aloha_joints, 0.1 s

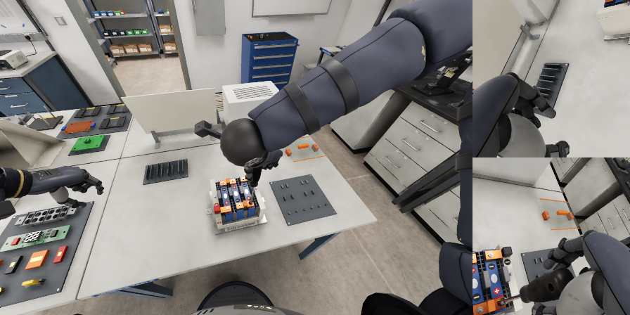R joints 130 14 -118 127 88 -82 140, 413 -72 305, 0 0 -100, 83 -56 0, 43, tips 15 17 124, 24 76 125, 6 76 125, -10 41 63, -22 40 56. L joints 110 105 -112 122 97 -55 -21, 390 400 243, 0 0 -100, -82 57 0, 19, tips 15 -23 125, 16 -70 125, 6 -43 74, -10 -40 66, -21 -39 59. Torso joints 865. Base. Camera 130 -5 675, 67 -4 -74, -5 -100 0
[1.926, 1.828, -1.954, 2.122, 1.694, -0.968, -0.368, 0.19, 0.015, -0.023, 0.125, 0.016, -0.070, 0.125, 0.006, -0.043, 0.074, -0.010, -0.040, 0.066, -0.021, -0.039, 0.059, 2.269, 0.245, -2.068, 2.223, 1.532, -1.439, 2.439, 0.45, 0.015, 0.017, 0.124, 0.024, 0.076, 0.125, 0.006, 0.076, 0.125, -0.010, 0.041, 0.063, -0.022, 0.040, 0.056, 0.865, 0.000, 0.000, 0.000]

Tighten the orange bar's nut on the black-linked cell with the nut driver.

[1.927, 1.826, -1.951, 2.124, 1.692, -0.972, -0.364, 0.19, 0.016, -0.023, 0.125, 0.015, -0.070, 0.125, 0.006, -0.044, 0.074, -0.010, -0.040, 0.066, -0.021, -0.039, 0.059, 2.272, 0.418, -2.090, 2.351, 1.281, -1.255, 2.069, 0.45, 0.015, 0.017, 0.124, 0.024, 0.075, 0.125, 0.006, 0.076, 0.125, -0.010, 0.041, 0.065, -0.022, 0.040, 0.058, 0.864, 0.000, 0.000, 0.000]
